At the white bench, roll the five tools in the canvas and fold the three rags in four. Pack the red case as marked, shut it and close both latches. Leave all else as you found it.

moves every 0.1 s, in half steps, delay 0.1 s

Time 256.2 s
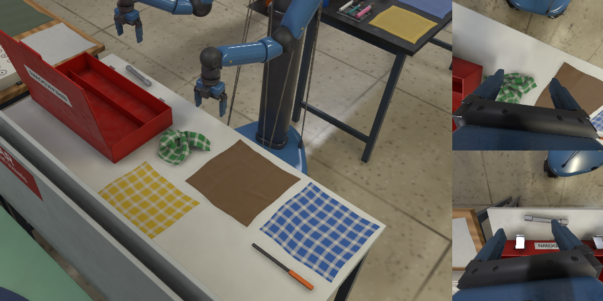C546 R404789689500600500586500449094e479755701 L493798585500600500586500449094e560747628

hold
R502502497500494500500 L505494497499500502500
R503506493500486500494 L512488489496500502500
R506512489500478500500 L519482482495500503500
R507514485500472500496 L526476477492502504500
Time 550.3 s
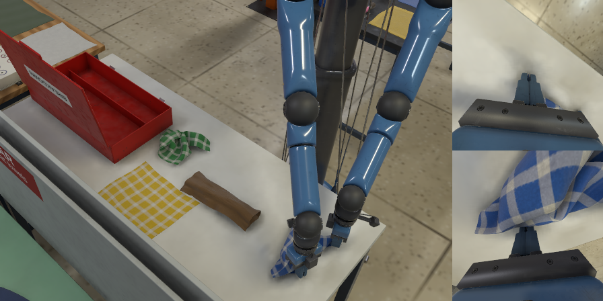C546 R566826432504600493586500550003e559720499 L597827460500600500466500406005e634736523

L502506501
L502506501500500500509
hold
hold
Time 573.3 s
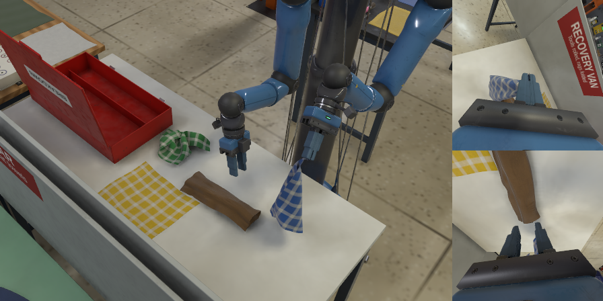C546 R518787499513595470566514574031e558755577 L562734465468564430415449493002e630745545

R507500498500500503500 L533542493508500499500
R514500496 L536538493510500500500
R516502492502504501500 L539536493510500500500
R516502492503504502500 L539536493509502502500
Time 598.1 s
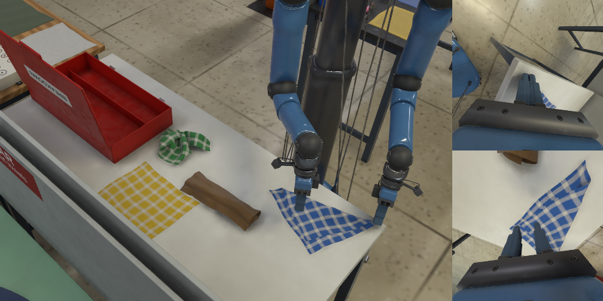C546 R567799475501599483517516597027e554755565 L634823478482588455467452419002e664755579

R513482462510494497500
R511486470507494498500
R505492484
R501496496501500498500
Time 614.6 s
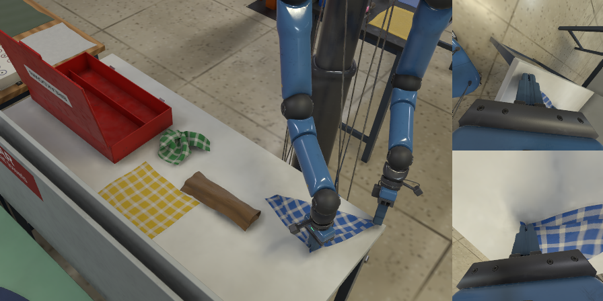C546 R578826456500600500448500586003e562745530 L634823478482588455467452419002e664755579

R492474507493506499500 L497472495508500496500
R489458507487510500500 L495462493511500493500
R488448511486512502500 L494454495512502492500
R488444511485512503500 L495450493512502492500
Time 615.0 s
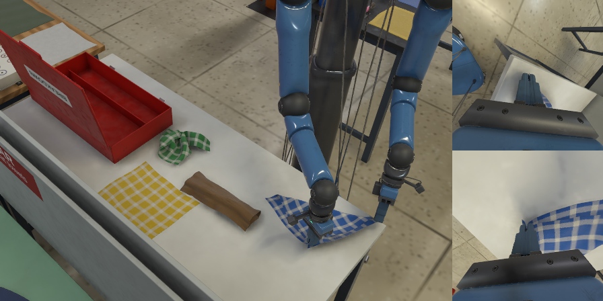C546 R576819457499600493454506588003e561748537 L633817477486591461465458416002e663755577

R487442510485512503500 L495450493513502490500
R487444510486512502500 L493450492515502491500
R487444510486512502500 L492450491513502493500
R487446513486512502500 L492452488509504492500
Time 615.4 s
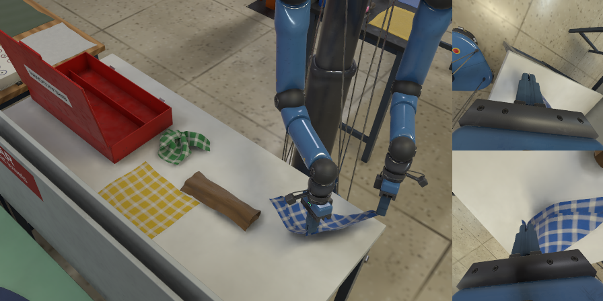C546 R574807460497598482462515591003e559752547 L631805475491595470461469413002e661755570

R485448516487514500500 L490450487506508492500
R482448519488518496500 L487450484501514493500
R481450523489522494500 L482452481493520492500
R480452525491524495500 L480452477489522494500
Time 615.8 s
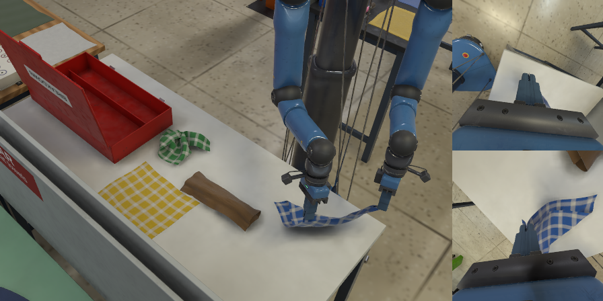C546 R570795463495596473474525593003e557754555 L629794472494596473452473416002e658755562

R480452525491524495500 L480450477489522494500
R481452523491522495500 L480452477491522495500
R480452525491522495500 L480452477491522495500
R478452524489524494500 L480450477489522494500
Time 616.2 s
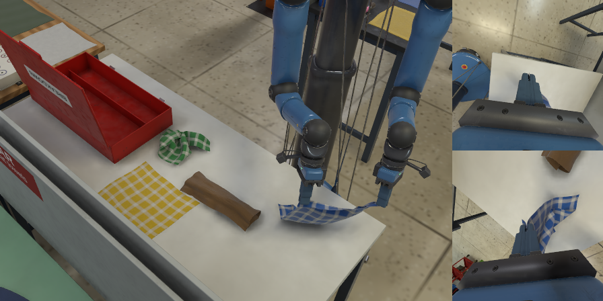C546 R566784469494594467492533594003e555755562 L624783466493594467438470428002e656754557

R478452524489524494500 L479452478489522494500
R481454523491522495500 L477454477491520495500
R484456523491524493500 L476456476491520495500
R485460522491526493500 L468458472489522494500
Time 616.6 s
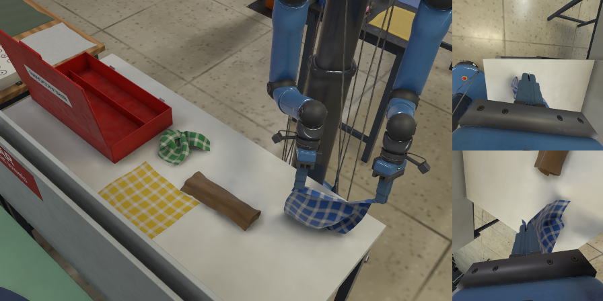C546 R561773474491591460510540591003e554755568 L619773461491592461426468441002e653753552

R487464520491526493500 L463462470489524494500
R488466518490526490500 L461466469491524493500
R485466519490528490500 L461466469491522493500
R485466519491528493500 L461466469489522494500
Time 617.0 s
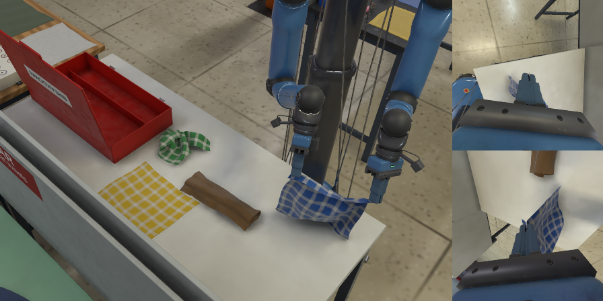C546 R558765479489589455532545583003e553755572 L611764454489589456415468458002e649750545

R488466518491526493500 L463466470491522495500
R489468520492526491500 L464466471492522494500
R489472517492524491500 L467470474492520494500
R492476514492518494500 L473476479493516497500
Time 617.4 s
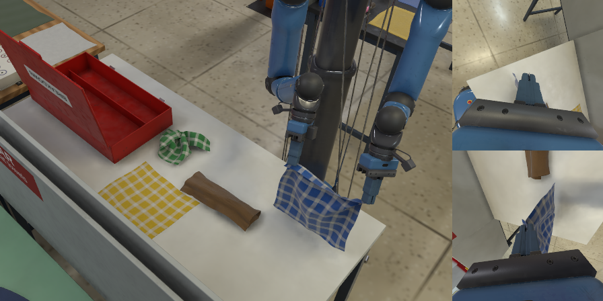C546 R555758483486586452551548571003e553755574 L603757448485587452408471475002e644747538

R493482509495514496500 L480482484494512498500
R496490505497508498500 L489490491
L498496499498502499500
L502498501
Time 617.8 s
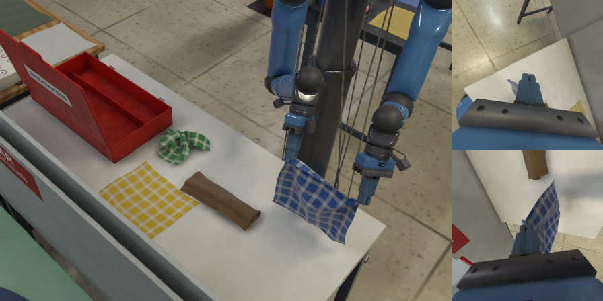C546 R554755485484585450558549565003e553755575 L599754445483585451406471483002e642745534

hold
L500500500
hold
hold
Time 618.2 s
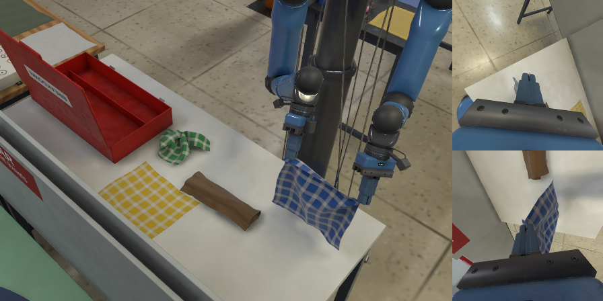C546 R554755485484585450558549565003e553755575 L599754445483585450406472483002e642745534

hold
hold
hold
hold
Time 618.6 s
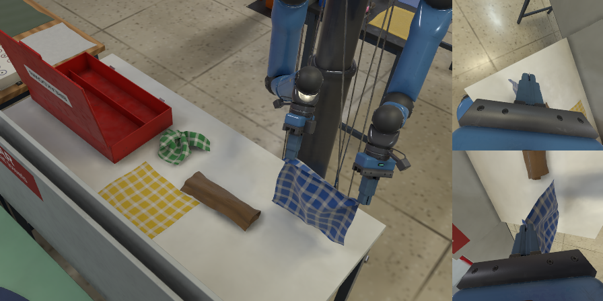C546 R554755485484585450558549565003e553755575 L599754445484585450406472483002e642745534

hold
hold
hold
hold
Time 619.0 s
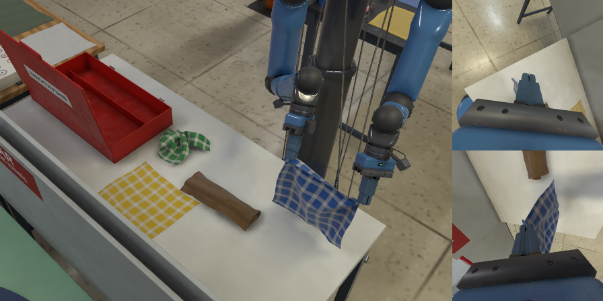C546 R554755485484585450558549565003e553755575 L599754445484585450406472483002e642745534

hold
hold
hold
hold
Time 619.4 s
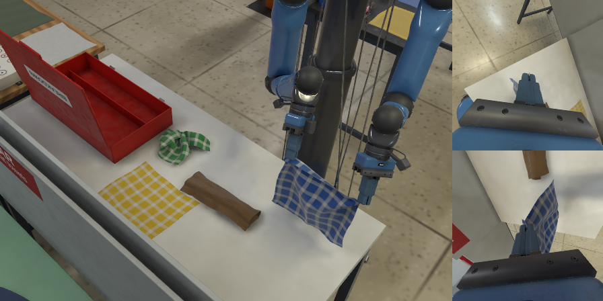C546 R554755485484585450558549565003e553755575 L599754445484585450406472483002e642745534

hold
L500500500
R500510500503502500500 L498510499503500500500
R498520499508502499500 L497522498507500501500
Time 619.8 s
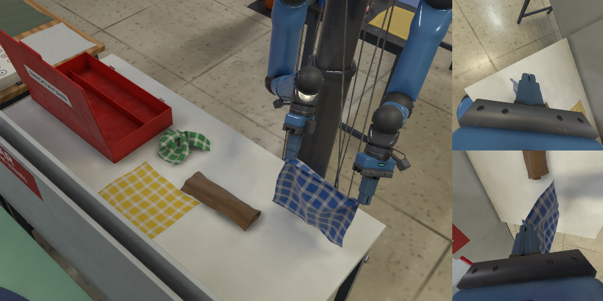C546 R554755485484585450558549565003e553755575 L599754445484585451406472483002e642745534

R495530496511502499500 L497532495510502500500
R497536495511502499500 L498538496511502499500
R502538501511502499500 L502538501510502497500
R508534509510502497500 L507536508510502497500
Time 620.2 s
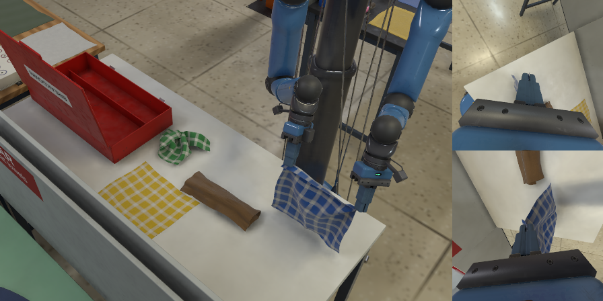C546 R554762484484589458560543568003e553755574 L599762444484589458405474481002e642744533

R515530520508502496500 L516532518508502496500
R521528525507502498500 L521528525505502497500
R523526526505502497500 L522526527505502497500
R521528525505500497500 L523526526505502497500
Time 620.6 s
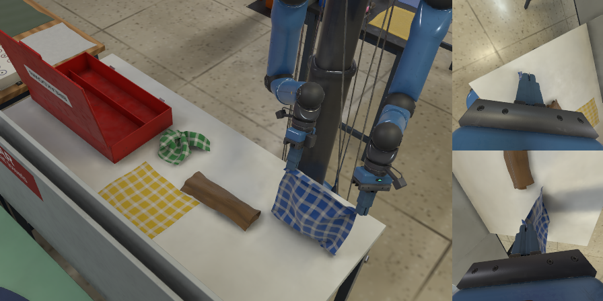C546 R557769488485592463562538569003e552755577 L602769448485592463404477481002e643746535

R521530525508500496500 L521530525508502496500
R521530525508500496500 L520530523508504496500
R521528525508500496500 L523530523508504496500
R521528525508500496500 L523528523508502496500
